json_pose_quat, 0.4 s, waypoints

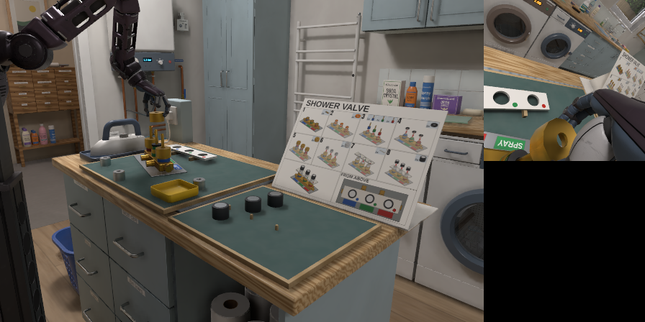R 233 -488 195, 0 -1 -100, -27 -96 1, 45, tips 12 11 104, 20 69 105, 5 68 106, -9 35 47, -18 35 43. Base. Camera -1058 -428 372, 93 -26 -27, -27 -96 0
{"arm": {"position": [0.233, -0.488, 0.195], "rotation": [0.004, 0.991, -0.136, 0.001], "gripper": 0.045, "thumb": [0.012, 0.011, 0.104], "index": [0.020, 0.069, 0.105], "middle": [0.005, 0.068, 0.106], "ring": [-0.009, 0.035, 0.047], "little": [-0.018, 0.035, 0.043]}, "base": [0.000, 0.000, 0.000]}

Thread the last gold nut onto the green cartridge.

{"arm": {"position": [0.237, -0.482, 0.184], "rotation": [0.001, 0.991, -0.136, 0.001], "gripper": 0.030, "thumb": [0.014, 0.030, 0.101], "index": [0.019, 0.060, 0.104], "middle": [0.005, 0.057, 0.103], "ring": [-0.009, 0.036, 0.046]}}
